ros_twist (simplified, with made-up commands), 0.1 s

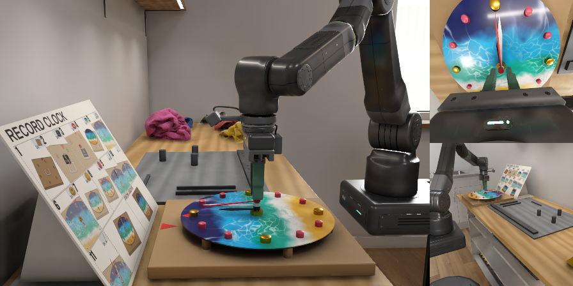R 506 374 97, 0 0 -100, -1 -100 0, 22. Base. Camera 607 1142 344, -2 -98 -19, -100 3 0

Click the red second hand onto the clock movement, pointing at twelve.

twist: {linear: {x: 0.002, y: 0.003, z: 0.005}, angular: {x: 0.00, y: 0.00, z: 0.00}}
gripper: {position: 0.022}
cmd_vel: {linear: {x: 0.000, y: 0.000}, angular: {z: 0.00}}
